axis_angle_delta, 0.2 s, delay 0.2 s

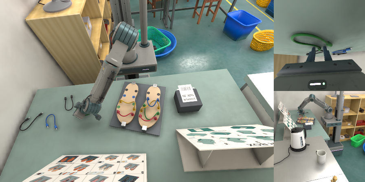R 491 -318 816, -32 -67 -67, 90 -44 1, 26. Camera 884 64 1516, -57 -2 -82, 8 99 -8

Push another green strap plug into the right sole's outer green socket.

position: 0.0 -0.1 0.2; rotation: 1.00 -0.01 -0.05 0.2; gripper: 0.0
